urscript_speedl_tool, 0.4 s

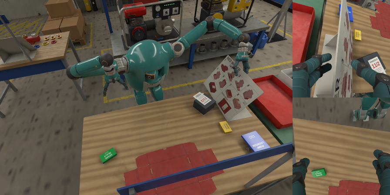R -255 720 738, -1 100 -1, 92 1 40, 126, tips 0 -75 146, 12 74 147, -12 74 147. L 601 769 886, -7 78 -62, -95 -24 -19, 39, tips 0 29 146, 12 -27 147, -12 -27 147. Base. Camera 1812, -6 73 68, 100 8 0

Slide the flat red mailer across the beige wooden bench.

speedl(in_tool([0.000, 0.000, 0.000, 0.00, 0.00, 0.00]), a=5) # right
rq_move(31) # right
set_thumb([0.000, 0.030, 0.000]) # right
set_index([0.000, -0.030, 0.000]) # right
set_middle([0.000, -0.030, 0.000]) # right
speedl(in_tool([0.038, -0.008, -0.058, 0.00, 0.00, 0.00]), a=5) # left
rq_move(165) # left
set_thumb([0.000, 0.007, 0.000]) # left
set_index([0.000, -0.006, 0.000]) # left
set_middle([0.000, -0.007, 0.000]) # left
set_base([0.000, 0.000, 0.000])
